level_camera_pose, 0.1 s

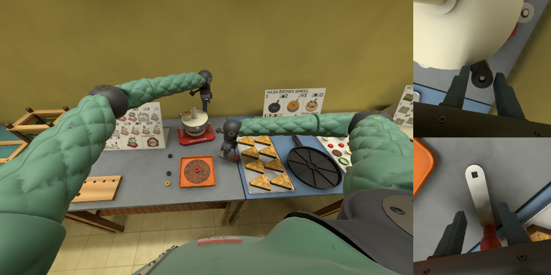R 124 679 486, 0 100 0, 52 0 86, 45. L -12 567 780, 0 100 0, -19 0 98, 34. Base. Head -14 47. Camera 738, 0 74 67, 100 0 0
R531670371500600500552500586045 L497642445500600500481500598034 B500500500 E500500

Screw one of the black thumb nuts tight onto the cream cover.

L497642445500600500438500578034
